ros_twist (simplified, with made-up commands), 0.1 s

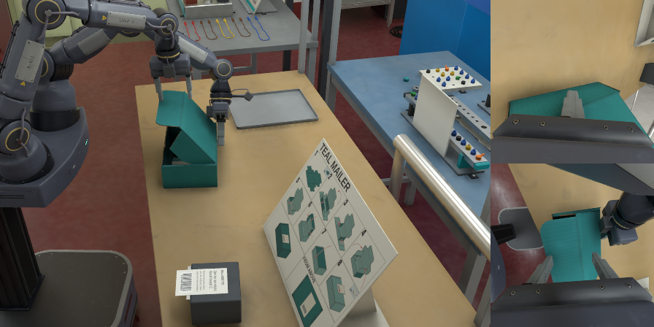R 486 25 230, 7 0 -100, 100 2 7, 76. L 617 25 67, 0 -54 -84, 1 -84 54, 0. Base. Camera 721 -1426 977, -2 83 -56, 100 2 0

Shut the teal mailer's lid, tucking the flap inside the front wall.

right_twist: {linear: {x: 0.020, y: -0.021, z: -0.019}, angular: {x: -0.02, y: 0.00, z: 0.10}}
right_gripper: {position: 0.076}
left_twist: {linear: {x: -0.011, y: -0.008, z: -0.003}, angular: {x: -0.03, y: -0.02, z: 0.13}}
left_gripper: {position: 0.000}
cmd_vel: {linear: {x: 0.000, y: 0.000}, angular: {z: 0.00}}
